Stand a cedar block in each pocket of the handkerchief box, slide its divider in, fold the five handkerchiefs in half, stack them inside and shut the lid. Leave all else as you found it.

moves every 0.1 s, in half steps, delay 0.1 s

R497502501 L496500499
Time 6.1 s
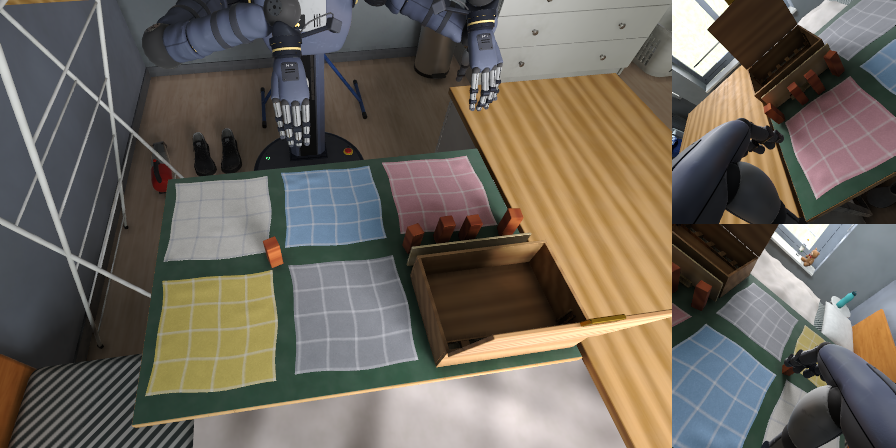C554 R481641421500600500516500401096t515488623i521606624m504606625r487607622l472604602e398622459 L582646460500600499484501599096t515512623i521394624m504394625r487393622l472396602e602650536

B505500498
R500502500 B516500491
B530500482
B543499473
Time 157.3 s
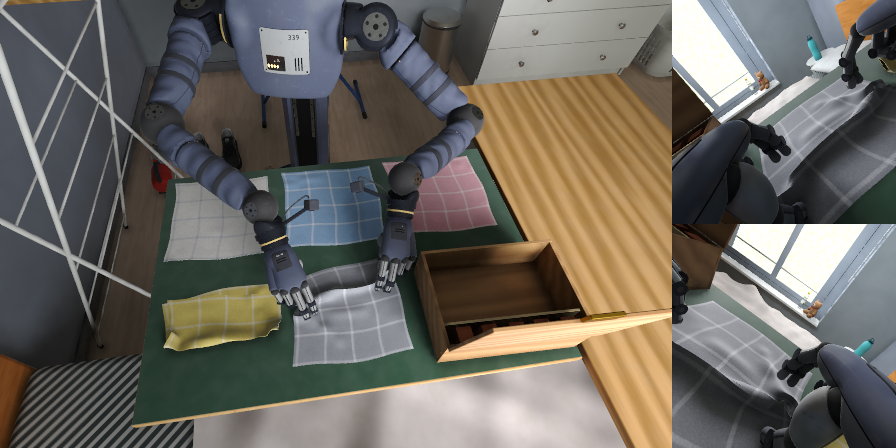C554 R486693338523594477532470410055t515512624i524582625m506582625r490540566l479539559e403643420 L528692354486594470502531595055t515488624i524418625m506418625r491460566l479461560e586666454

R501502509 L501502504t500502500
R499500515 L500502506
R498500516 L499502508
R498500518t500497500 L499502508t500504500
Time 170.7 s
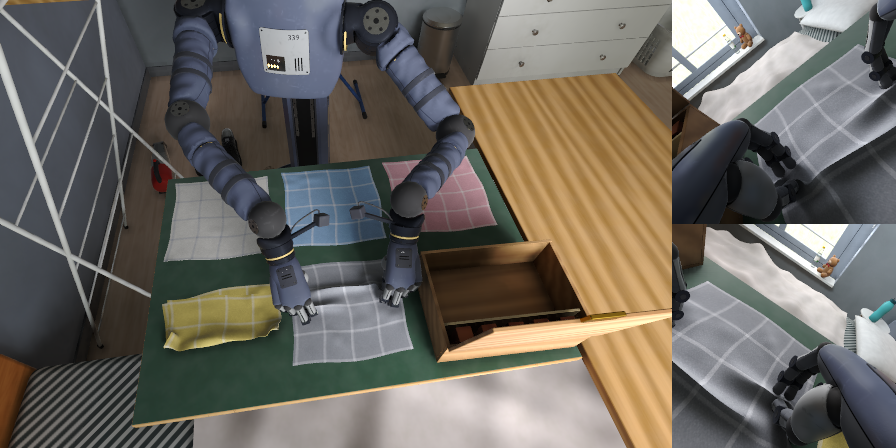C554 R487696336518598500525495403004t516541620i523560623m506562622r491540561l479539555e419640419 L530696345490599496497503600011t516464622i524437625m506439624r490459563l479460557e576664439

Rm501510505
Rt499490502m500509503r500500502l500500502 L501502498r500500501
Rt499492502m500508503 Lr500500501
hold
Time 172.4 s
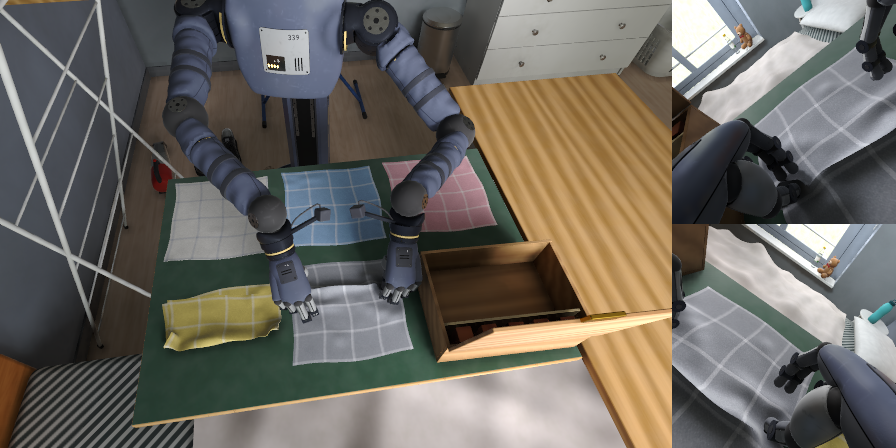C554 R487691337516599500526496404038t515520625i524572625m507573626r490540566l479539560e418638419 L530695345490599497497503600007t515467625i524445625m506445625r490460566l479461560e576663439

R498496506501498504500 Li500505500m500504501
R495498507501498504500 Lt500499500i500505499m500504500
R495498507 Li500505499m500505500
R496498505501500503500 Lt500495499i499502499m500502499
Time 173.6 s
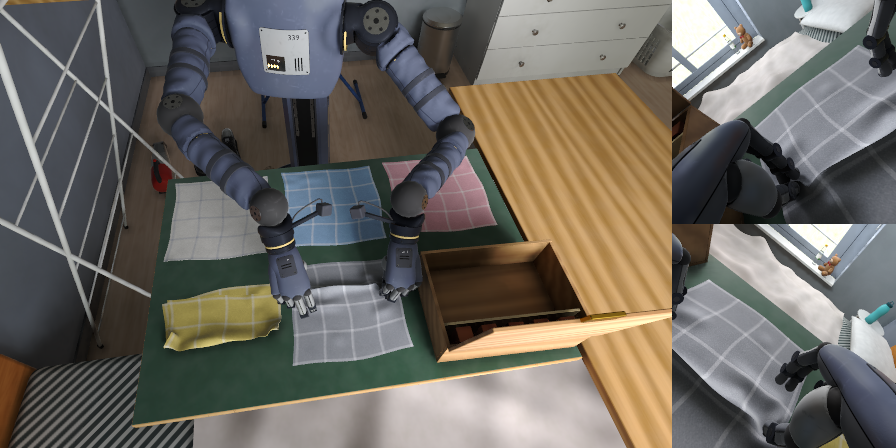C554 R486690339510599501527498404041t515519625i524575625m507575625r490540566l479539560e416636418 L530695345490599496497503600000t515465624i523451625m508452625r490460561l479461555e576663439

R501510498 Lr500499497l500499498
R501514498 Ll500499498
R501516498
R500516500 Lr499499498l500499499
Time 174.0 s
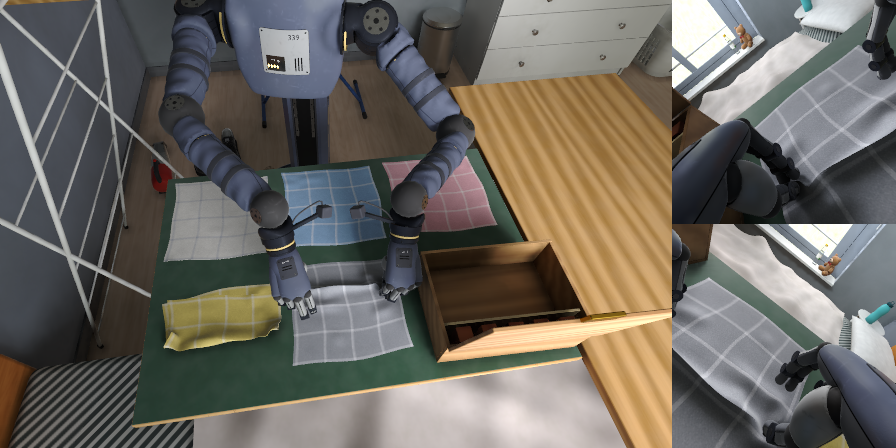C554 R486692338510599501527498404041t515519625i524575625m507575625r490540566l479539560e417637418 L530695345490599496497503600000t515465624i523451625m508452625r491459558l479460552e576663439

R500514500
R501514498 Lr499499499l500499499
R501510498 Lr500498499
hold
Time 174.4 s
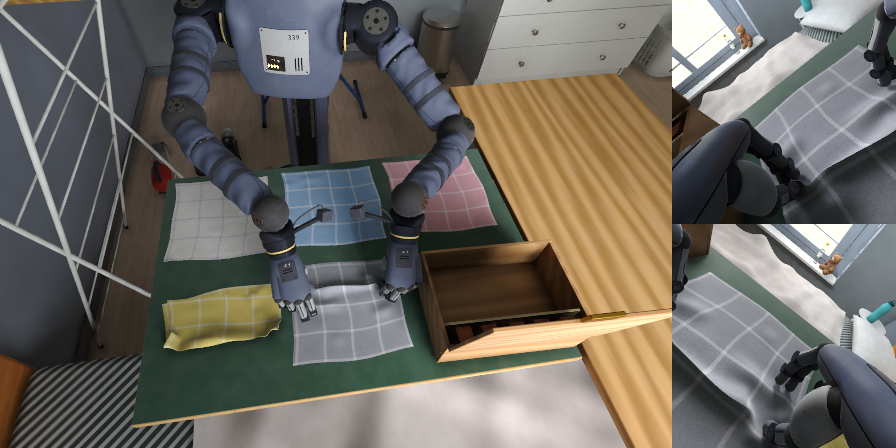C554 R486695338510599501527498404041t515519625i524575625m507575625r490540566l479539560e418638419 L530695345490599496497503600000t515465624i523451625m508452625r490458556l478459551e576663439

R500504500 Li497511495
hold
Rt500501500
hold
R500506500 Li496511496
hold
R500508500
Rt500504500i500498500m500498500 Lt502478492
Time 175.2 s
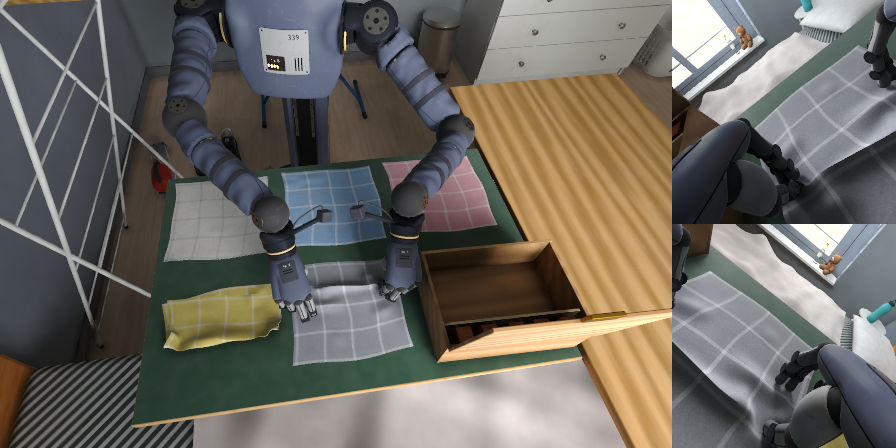C554 R486695338510599501527498404041t515519625i524575625m507575625r490540566l479539560e418638419 L530695345490599496497504600000t515465625i523452625m508452625r490457556l478459551e576663439

Rt501511498i500495499m500495499r500501498l500501498
Rt501518496i499491498m499491497r500500497l501500497
Rt501522495i499491498m499490497l501500497
R501508498498500499500t501518496i499492499m500492498r500500497l501501497 Li497511495
Rm500494499r500500497l501501497
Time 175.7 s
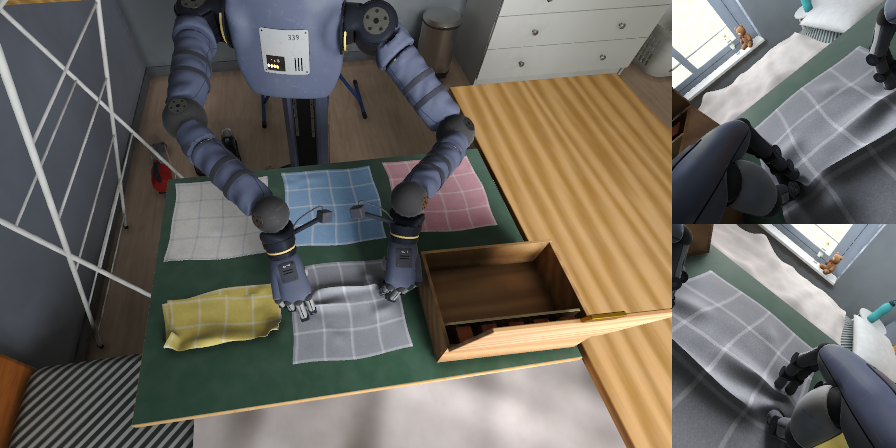C554 R486696338510599501527498404020t516533622i523567624m506568623r490540563l479539557e418639419 L530695345490599496497504600000t515465625i523452625m508452625r490457556l478459551e576663439

R500506500i500495499m500494499
Rt500500501i500497500m500496500r500501497l500500498
R501508503t499497501m500499501l500500498
R501508503t499496502r500501497l500500498
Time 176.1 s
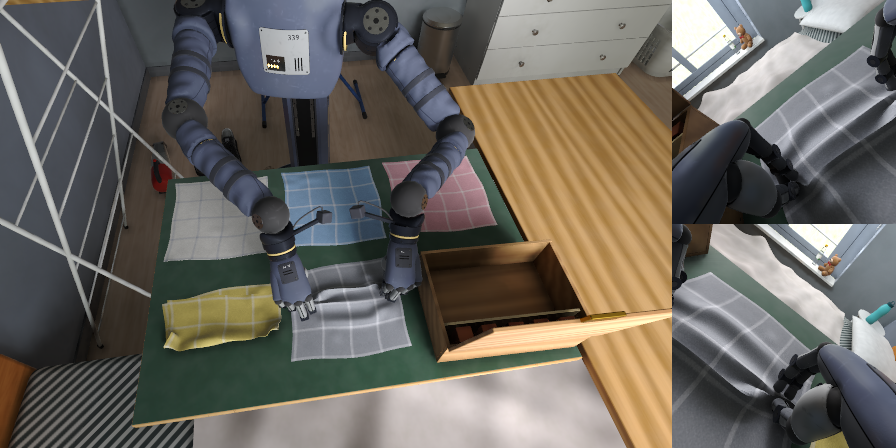C554 R486696338511599499527496404006t517542620i523563624m506562622r490540560l479540554e418639419 L530695345490599496497503600000t515465625i521451625m508452625r490457556l478459551e576663439

Rt499494503i500499501m500501502l500501498
Rt499494503i501500501r500501499
Rr500501501l500501501
Ri501500500r500500502l500500502
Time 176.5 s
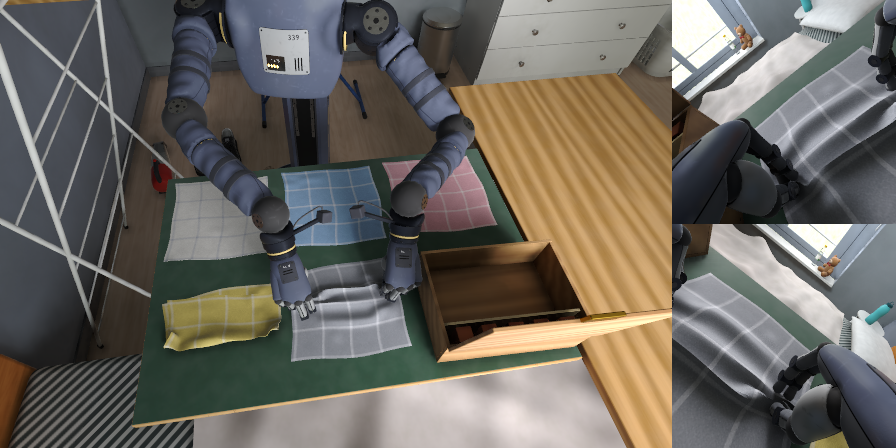C554 R486696338511599499527496404009t516538622i523563625m506561624r490541557l478541552e418639419 L530695345490599496497504600000t515465625i521451625m508452625r490457556l478459551e576663439

Rr500500503l501499503
Rt500499501i499497500m500499501r500499503l501499503
Rt500506498i499494499m500496499r500500501l501499501
Rt501513495i499491498m500492498r500501498l500500499
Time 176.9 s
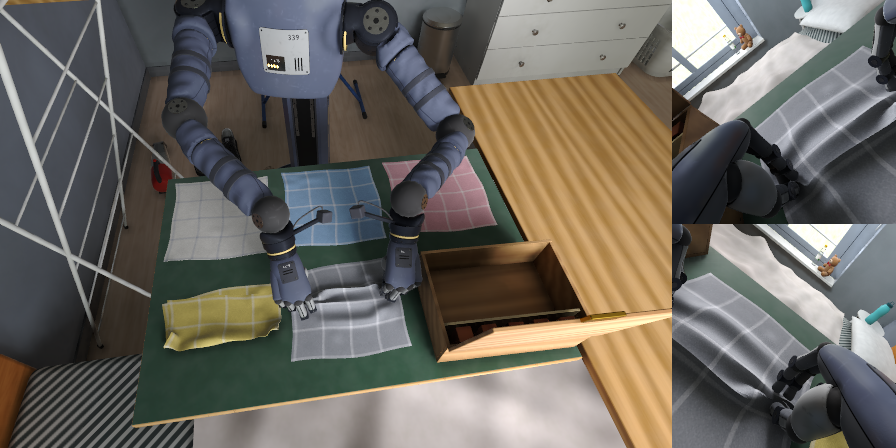C554 R486696338511599499527496404008t516538623i523562625m506561624r490541561l479540555e418639419 L530695345490599496497504600000t515465625i521451625m508452625r490457556l478459551e576663439

Rt501513495i499492498r500500497l500500498
Ri499492498r500501497l500501498
Rt501511496m499494498l500501498
Ri499492497m499494498r499501498l500501498
Rm500493498
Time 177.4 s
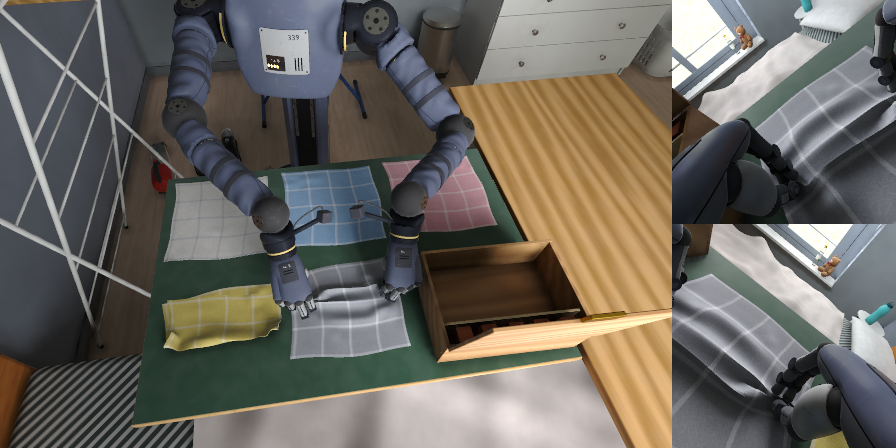C554 R486696338511599499527496404002t516541622i524559625m506558623r490542558l478541553e418639419 L530695345490599496497504600000t515465625i521451625m508452625r490457556l478459551e576663439

Rt501511496i499492497r499501498l500501499
R499508502m500493498r500501499
R501504503 L500500500
R501498503t501512496i498492498 L500494500
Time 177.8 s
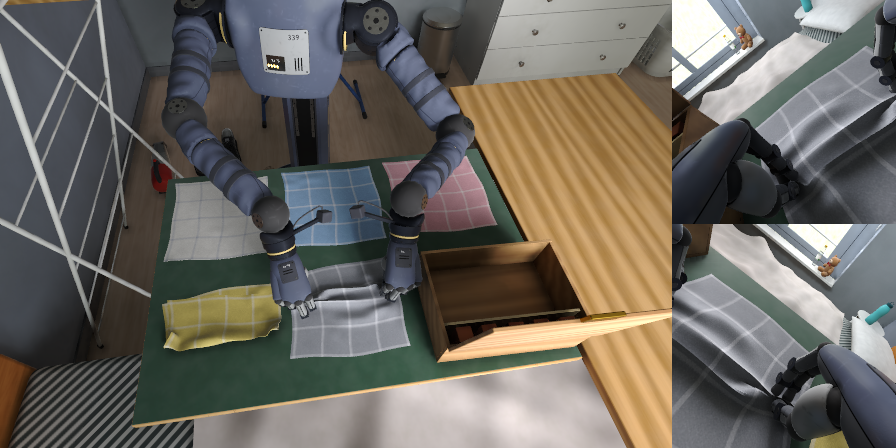C554 R486695338511599499527496404001t516542622i524558624m506558624r490543556l478542551e418639419 L530695345490599496497504600000t515465625i521451625m508452625r490457556l478459551e576663439

R500490500 L500486500
R498480499t501512495m500493497 L500480500t502484495i500508497m498505497
R497474501i499493498m500492497 L499478502t501489497i501506498m498504499
R499472502t502513495 L499476502
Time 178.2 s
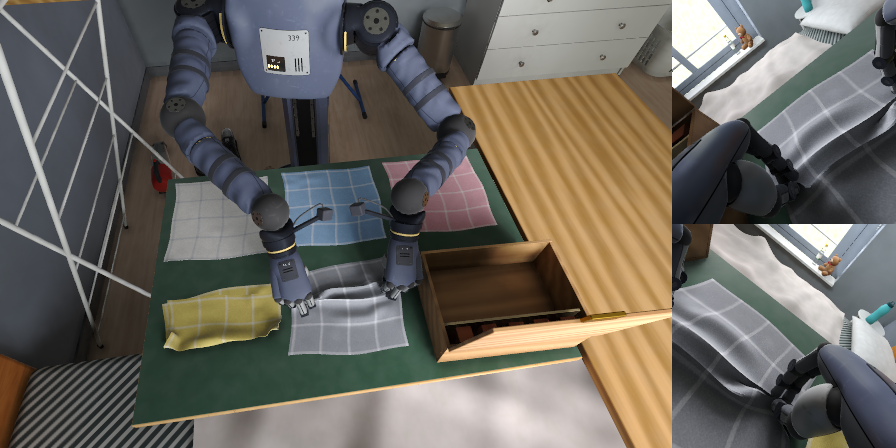C554 R486693338511599500527497404000t516542622i523557625m506557624r490543556l478542551e417637419 L530692345490599496497503600000t515465625i522452625m507452624r490457556l478459551e576663439

R500468506501498498500i499492497 L498470506500502500500
R498460512 L498462512t501490497
R497454520500496500500m499492497 L498456518500504500500
R496454524500496500500t501514494 L496454522500504500500
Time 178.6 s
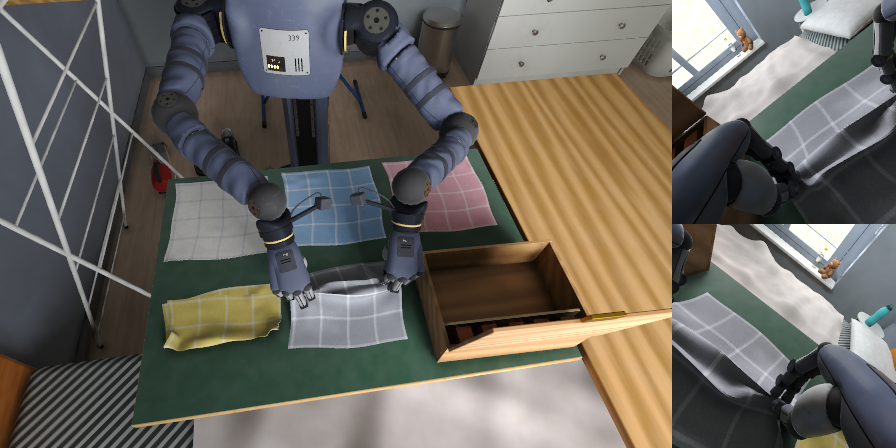C554 R486685340511599500528497404000t516542622i523556625m507557625r490543556l478542551e414634418 L530686347490599496498503600000t515463624i523455624m506452625r490457556l478459551e577661438

R496460524500496500500 L497460520500504500500
R496472518 L497470514
R499484508 L500484506
L501496503
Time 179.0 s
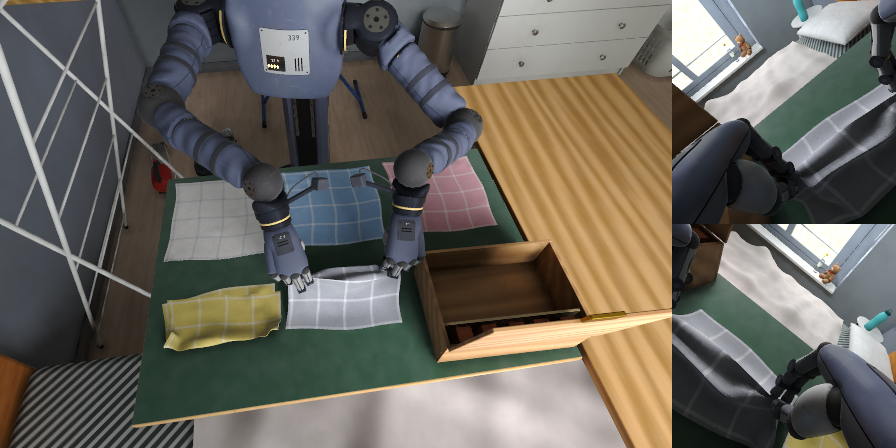C554 R485678344511599500530497405000t516542623i523556625m506556625r490543556l478542551e409629418 L529678351490599496500504600000t515463624i523455624m506452626r490457556l478459551e579658438

hold
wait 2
R499492508500498500500 L497490508500502500500
R497482514 L497480514
R495470520499496502500 L497470520501502498500
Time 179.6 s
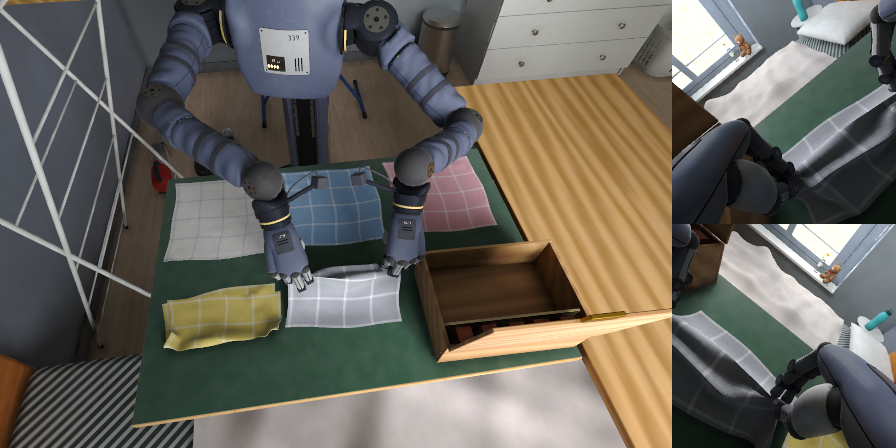C554 R485677345511599501531497405000t516542623i523556625m506556625r490543556l478542551e408629418 L529677351489599497501503600000t515463624i523455624m506452626r490457556l478459551e579658439

R496464522499496502500 L496466524501504498500
R496462524499496502500i498492497 L493464525
R495464526500496500500 L495464526501504498500
R495466526500496500500 L495466526501504498500
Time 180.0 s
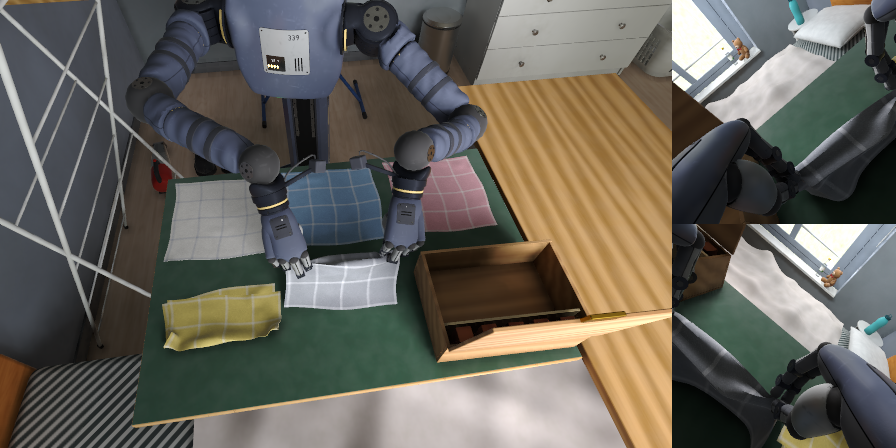C554 R484670349510599500533497406000t516542623i523556625m506556625r490543556l478542551e404625418 L528670356490599497503503600000t515463624i523455624m506452626r490457556l478459551e581655439

R495470526501496503500i499492497 L495468526501504498500
R497472527501496503500m499492496 L495474526501504498500
R495476526501496503500 L497476527501504498500
R496480524503496503500 L497478527503504499500
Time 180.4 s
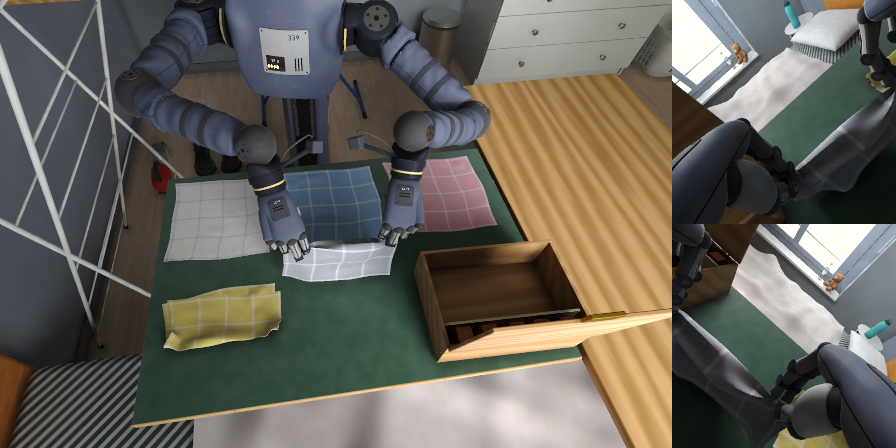C554 R483664355509600500536497407000t516542623i523556625m506556625r490543556l478542551e400621418 L527664361492600497506503600000t515463624i523455624m506452626r490457556l478459551e583653439

R496480524503496503500 L496480524505504498500
R497482520504496501500 L497484520
R497488516504498501500 L496488518504502499500
R499494510 L499492510
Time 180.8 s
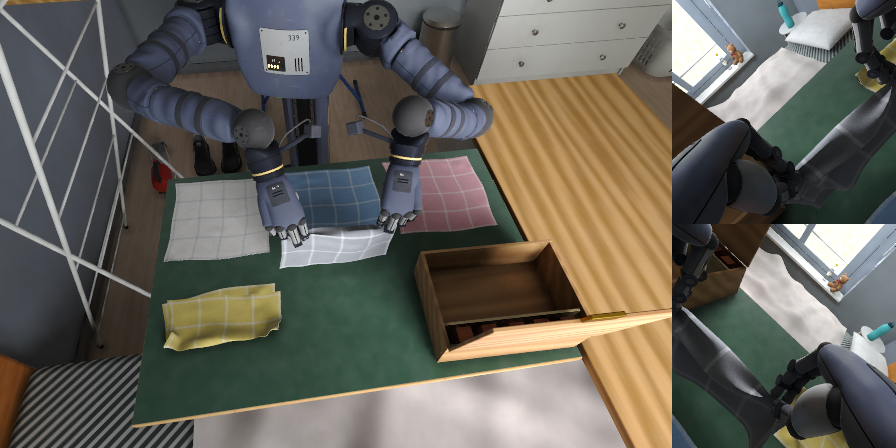C554 R482660360507600502538499408000t516542623i523556625m506556625r490543556l478542551e398618419 L526660367493600500508501600000t515463624i523455624m506452626r490457556l478459551e584651439

hold
hold
hold
hold
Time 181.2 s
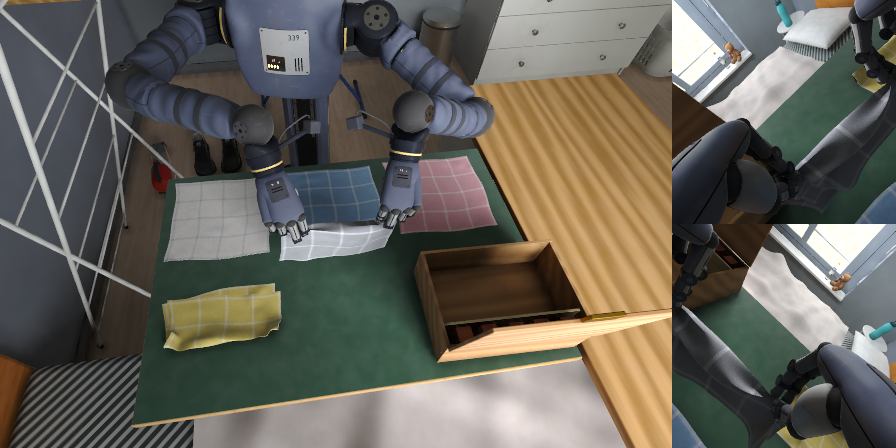C554 R482659361507600504539501408000t516542623i523556625m506556625r490543556l478542551e397618419 L526659368493600501509499600000t515463624i523455624m506452626r490457556l478459551e584650439

hold
hold
R499508497 L499510497
R500518494 L499520496
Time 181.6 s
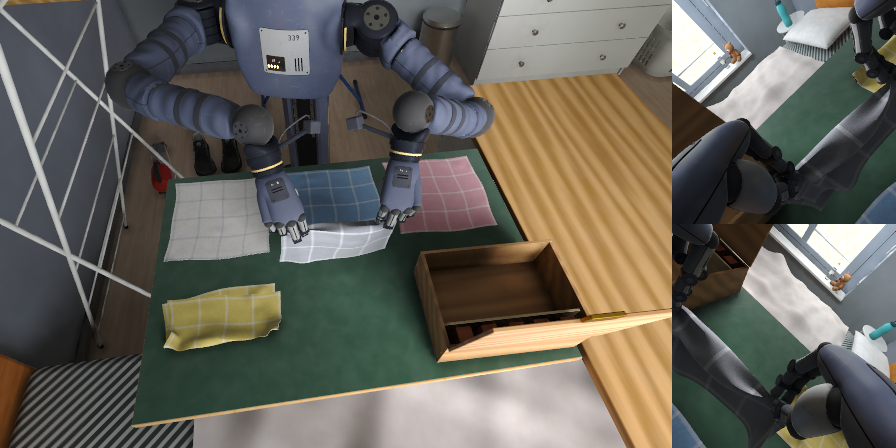C554 R482659361507600504539501408000t516542623i523556625m506556625r490543556l478542551e397618419 L526659368493600501509499600000t515463624i523455624m506452626r490457556l478459551e584650439

R501528492 L501528492
R501534490 L503532491
R501534490 L502532488
R502532488 L502532488498500499500
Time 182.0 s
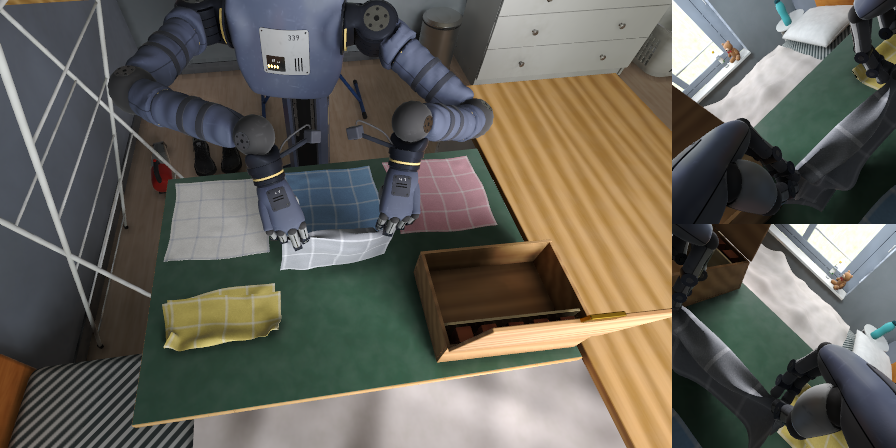C554 R482664359507600504539501408000t516542623i523556625m506556625r490543556l478542551e398620419 L526664366493600501509499600000t515463624i523455624m506452626r490457556l478459551e584653440

R501530485 L501530485
R502528484 L503528484
R502524482498500499500 L502526482e498502499
R503526480 L504526478498500499500
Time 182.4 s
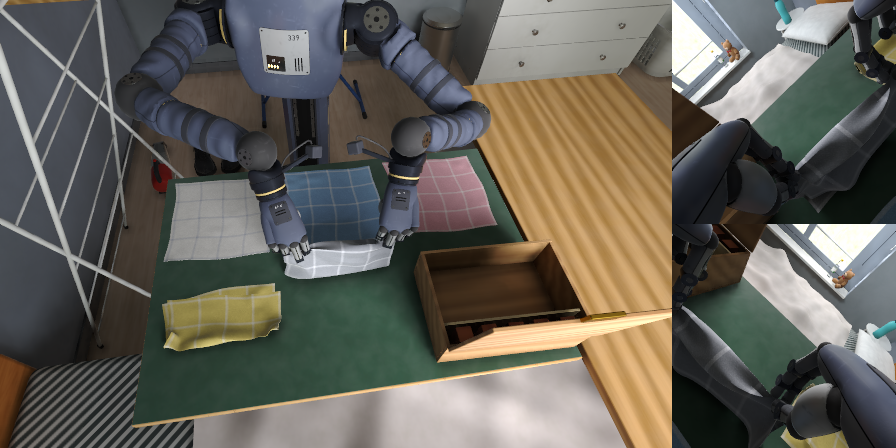C554 R483671356507600504539501408000t516542623i523556625m506556625r490543556l478542551e400624418 L527671363493600501509500600000t515463624i523455624m506452626r490457556l478459551e583655441

R504526476498500499500 L504524476
R503524473496500499500 L505524474497500501500
R503522473 L503522473
R503522473 L503522473497500501500
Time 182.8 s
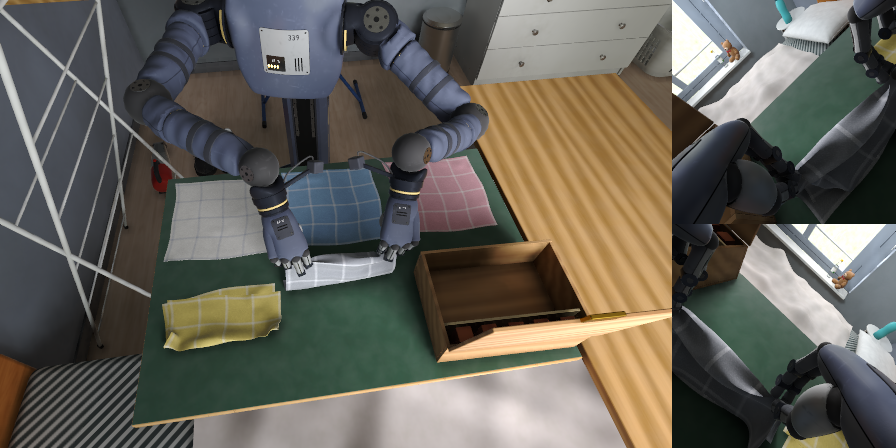C554 R484676351507600502539499408000t516542623i523556625m506556625r490543556l478542551e403627418 L528676358493600500509501600000t515463624i523455624m506452626r490457556l478459551e582656441

R503522473496500499500 L502522475496500499500
R504522476 L504522476496500499500
R504522476 L504522476
R502522475496500499500 L503522473497500501500
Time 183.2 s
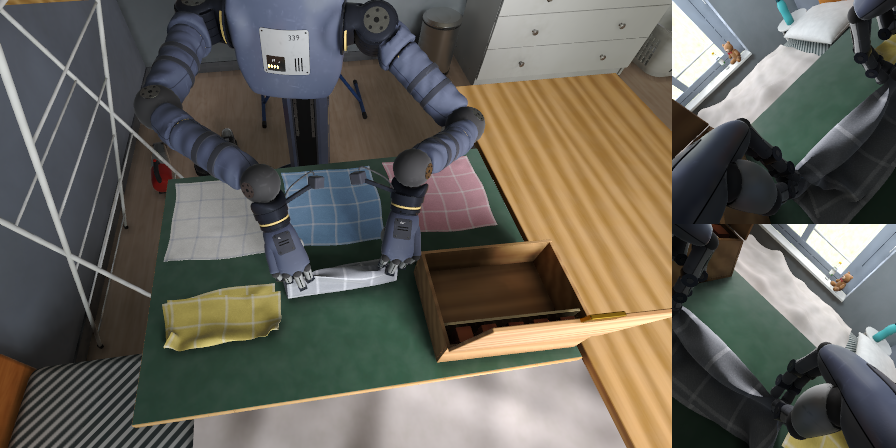C554 R484681346508600500539497408000t516542623i523556625m506556625r490543556l478542551e407630418 L529681352493600498509503600000t515463624i523455624m506452626r490457556l478459551e580658440

R503522473 L503522473496500501500
R503524473496502499500 L503522473496500501500
R505522474496502499500 L503522473496500501500
R502520475496500499500 L505520474496500501500
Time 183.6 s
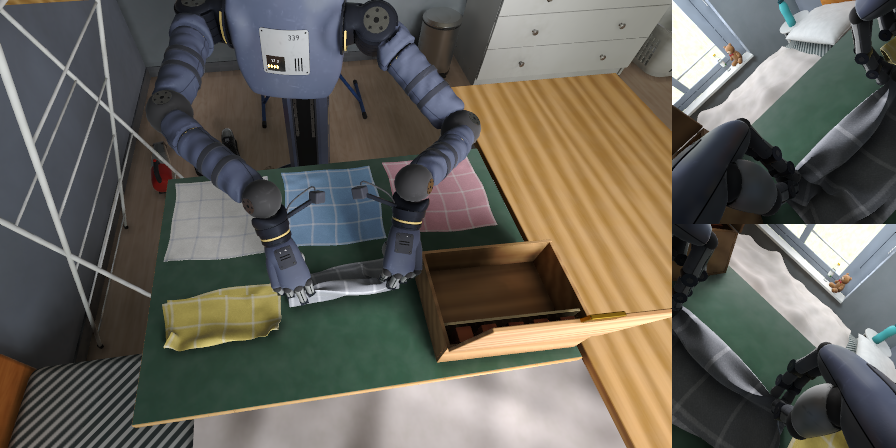C554 R485686340509600499539495408000t516542623i523556625m506556625r490543556l478542551e412633418 L529686347493600496510505599000t515463624i523455624m506452626r490457556l478459551e578660438

R504518476496500499500 L504518476
R504518478496500499500 L503516480496500501500
R502514482 L502514484
R500510487498500499500 L503510486
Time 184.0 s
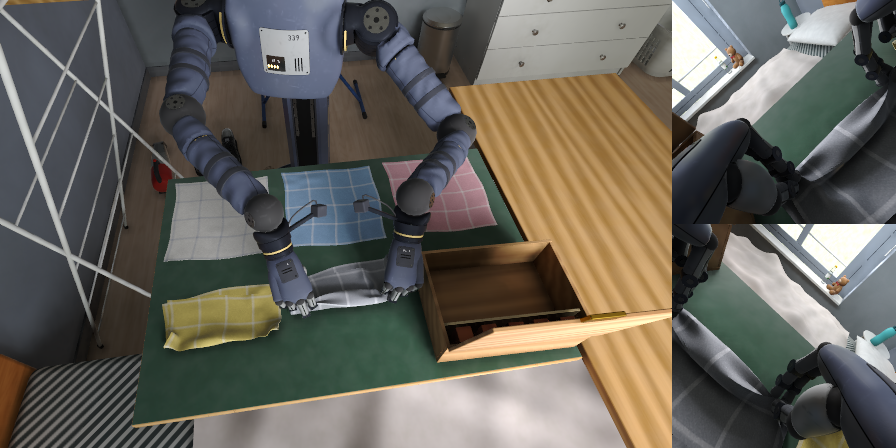C554 R486690335510599496539493408000t516542623i523556625m506556625r490543556l478542551e418636418 L530690341492599493510508599000t515463624i523455624m506452626r490457556l478459551e576661437

R500506494
hold
L499500502
hold
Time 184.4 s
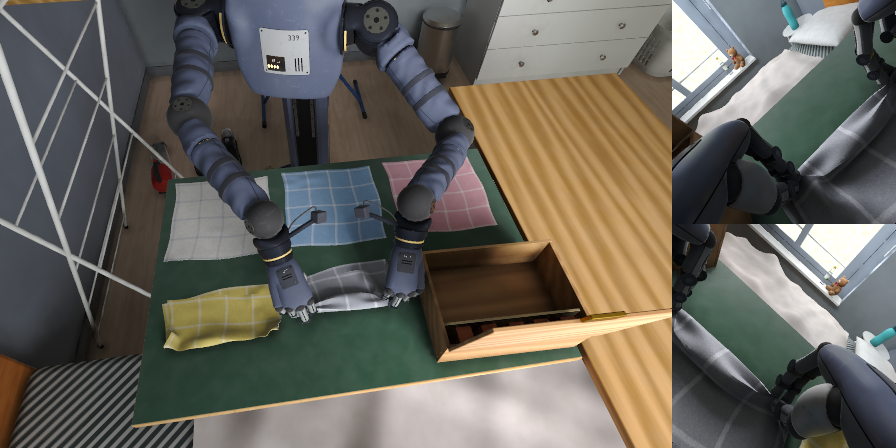C554 R486692333510599496539492408000t516542623i523556625m506556625r490543556l478542551e421637419 L531691340492599493510508599000t515463624i523455624m506452626r490457556l478459551e575662437

L500500500
Rt501507497i499497499m500496498r500499502l501499501 Lt500495498i500497501m500499499r500501502l500501501
Rt500495500i500505500m500505499r500499504l501499503 Lt500504500i502488502m500489500r500502506l501501503
Rt499486502i500511501m500510501r500497507l501497506 Lt500510500i502480502m500482500r500501506l501502507
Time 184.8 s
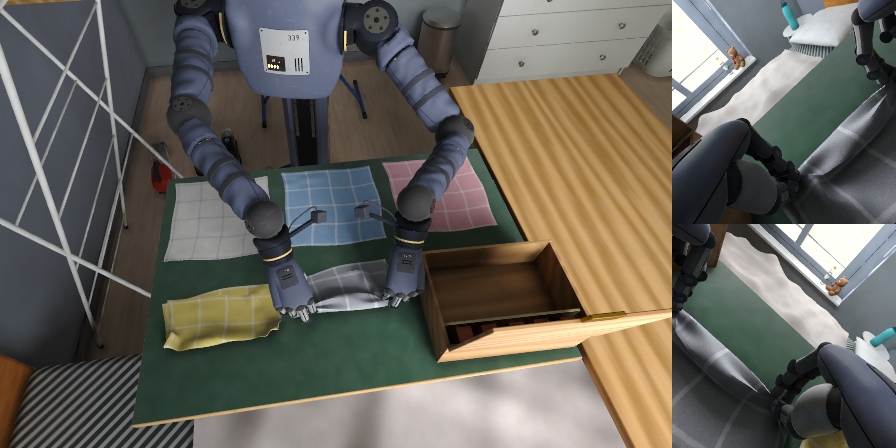C554 R486692333510599495539492408000t516542622i523556625m506556625r490542557l478542552e421637419 L531691340492599492509508599000t515462624i523453624m506451625r490458557l478459551e575662437

Rt499484502i501511501m500512501r500498508l501498507 Lt500512500m500483500r500502508l500501505
Rm500508501r500499505 Li500487499r500501505l500501503
Rt500495500m500503500r500500502l500500502 Lt500504500i499493499m500496500r500501503l500500502
Rt500499500r500500501l500500501 Lr500500501
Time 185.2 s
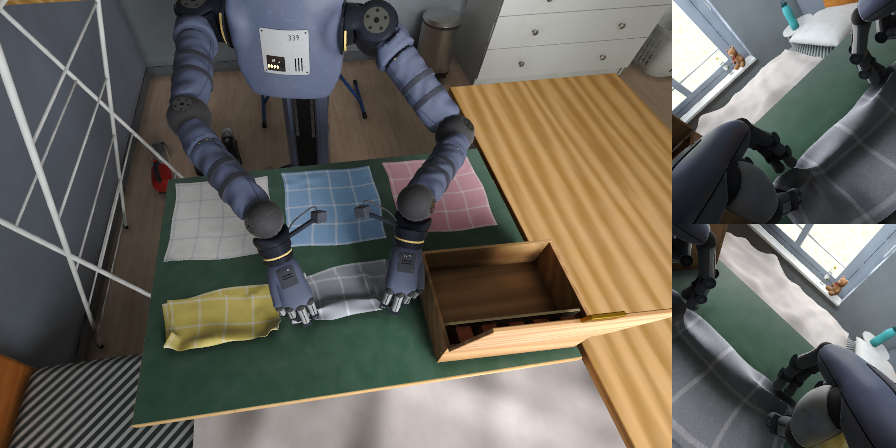C554 R486692333510599495539492408026t515527624i524567626m506568625r490540565l479539559e421637419 L531691340492599492509508599025t515473624i525435626m506433625r490460565l478461557e575662437

Rr500500501 Lr500500501l500500502
hold
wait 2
R500488500t500493500i500507500m500507500 L500488500t500506500i500493500m500493500
R500476500 L498478499
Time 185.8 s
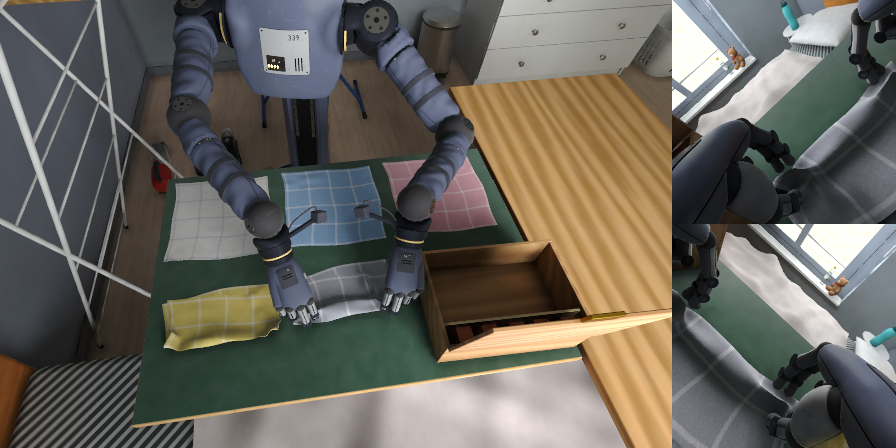C554 R486691333510599495539492408027t515526624i524568626m506568625r490540566l479539559e421637419 L531691340492599493509508599027t515474624i524432626m506432625r490460566l478461559e575662437

R500466500 L498468499t500506500
R499464502 L497464501
R498460506 L498460506500498500500
R493458513502502501500 L497458514
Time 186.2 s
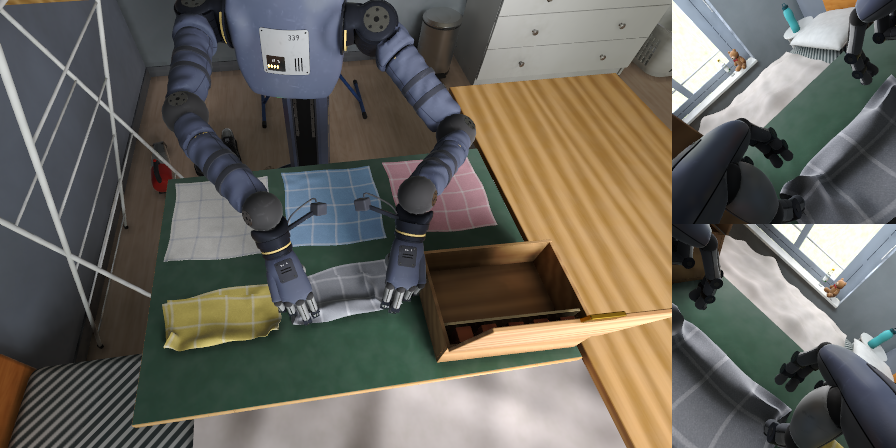C554 R487684333510599495539492408040t515520624i524575626m506575625r490540566l479539559e420634418 L530684340492599492509508599040t515481624i524426626m506426625r490460566l478461559e575660435

R488454521502504501500 L494454523502496501500
R486452529503506499500 L492450529504494501500
R482452532504506499500 L491450533504494501500
R482454532504506499500 L491454533504494501500
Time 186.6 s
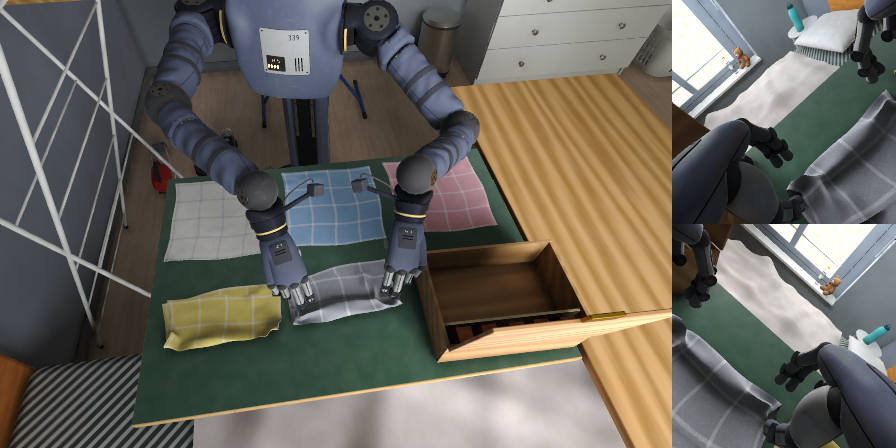C554 R484675338510599496535493407040t515519624i524575626m506575625r490540566l479539559e413628417 L529674345492599493506507600041t515481624i524425626m506425625r490460566l478461559e576657435

R486462527 L492464529504494501500
R491470520502504501500 L495472521
R496484511 L496484511
R499494504 L499494504
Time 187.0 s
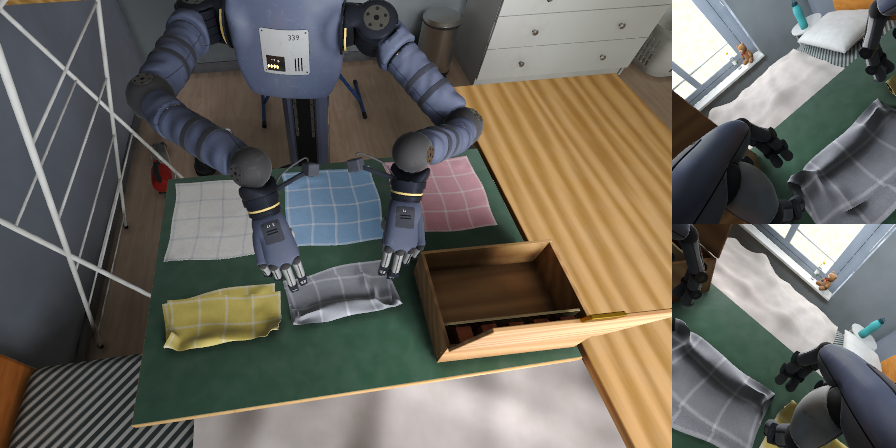C554 R481667343510599498532495405040t515519624i524575626m506575625r490540566l479539559e405623418 L527667350491599495502506600041t515481624i524425626m506425625r490460566l478461559e577655435

hold
R500500500
L500502500t500504500i500496500m500496500
L499514496491500501500t500508500i500492500m500492500
L499528491480500502500
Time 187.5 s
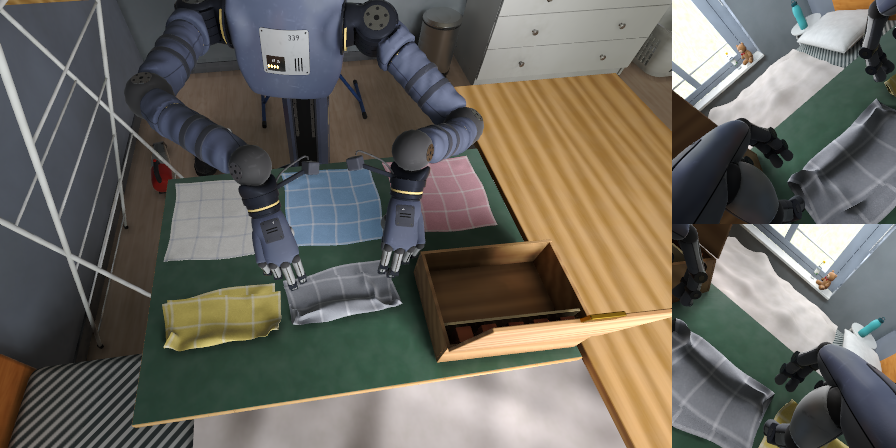C554 R481667343510600498532495405040t515519624i524575626m506575625r490540566l479539560e405623418 L527667350491599495503505600042t515481624i524425626m506425625r490460566l478461559e577654435

L498538489472500501500e520526535
L496544486467500503500e518530538
L497550484467500503500e515534541
L496552486469500504500e507538541
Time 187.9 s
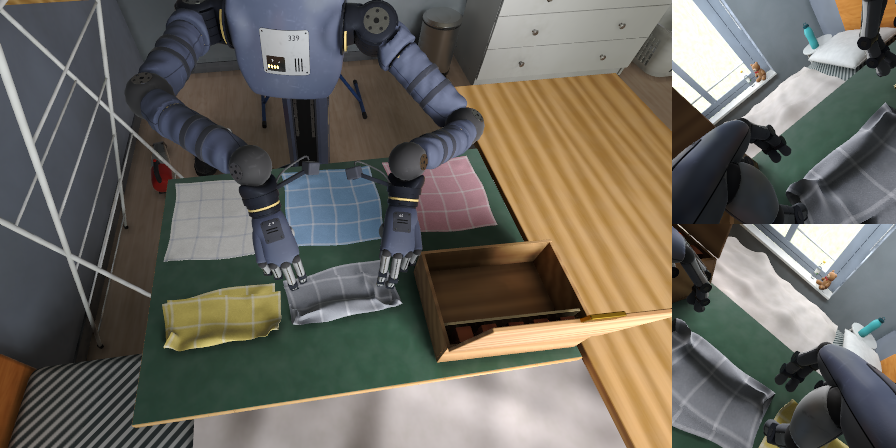C554 R481667343510600498532495405040t515519624i524575626m506575625r490540566l479539560e405623418 L527674347490597477502524597056t515488624i524418626m506418625r490460566l478461559e581660441

Re501508498 L497546490476500502500
L498540495482500502500
L499532496
L501528498
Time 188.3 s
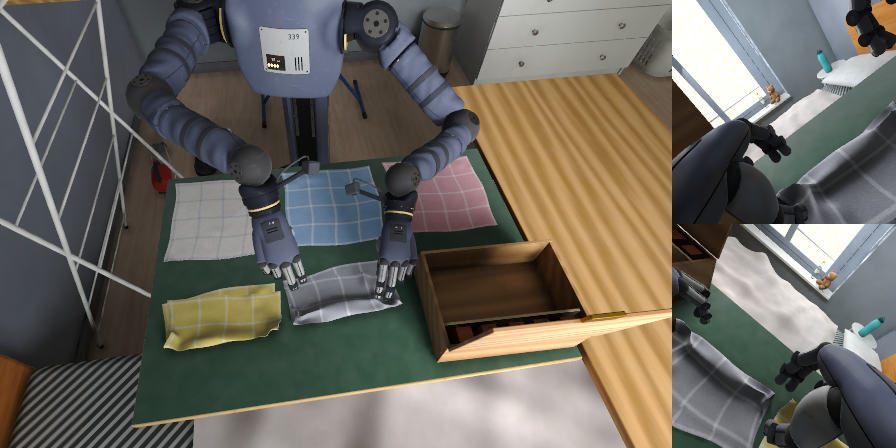C554 R481667343510600498532495405040t515519624i524575626m506575625r490540566l479539559e405624418 L526684344489591460502541591056t515489624i524418626m506418625r490460566l478461559e581666448

L500522500
L499522502
L500518500498500499500
L500514500
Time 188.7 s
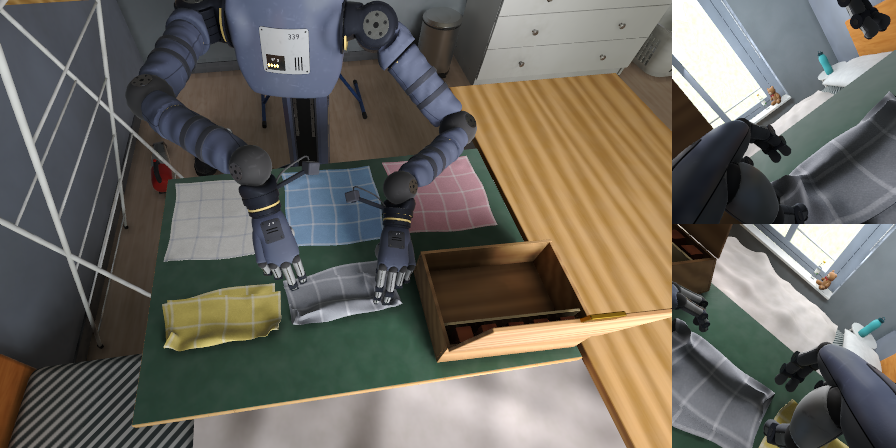C554 R481667343510600498532495405040t515519624i524575626m506575625r490540566l479539560e405624418 L526689344488590459502542591056t515489624i524418626m506418625r490460566l478461559e580669450

hold
hold
hold
hold
L499500504
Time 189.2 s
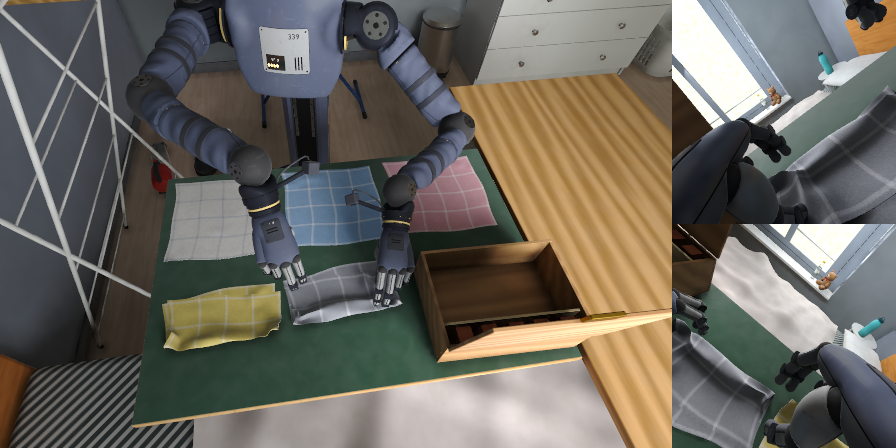C554 R481667343510600498532495405040t515519624i524575626m506575625r490540566l479539559e405624418 L526691344489590458502542591056t515489624i524418626m506418625r490460566l478461559e580670451

L500500506
L500500511
L500498513
L497500514
